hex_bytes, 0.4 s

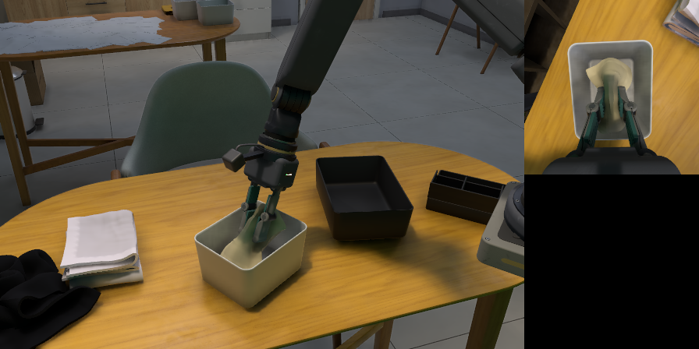R -15 506 671, -26 92 -29, -75 0 67, 18. Camera 596, 0 51 86, 100 0 0

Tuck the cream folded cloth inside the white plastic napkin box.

7377FDA2B80378680FE77
